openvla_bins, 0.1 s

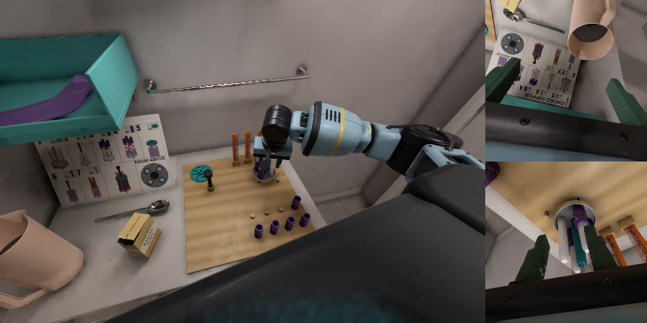R 93 7 655, 3 49 87, -99 -10 9, 46. L -449 73 225, -15 36 92, -93 26 -26, 110. Base. Camera 642, 0 -70 -71

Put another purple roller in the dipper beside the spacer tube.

138 140 125 127 105 104 106 128 128 128 128 128 128 255 128 128 128
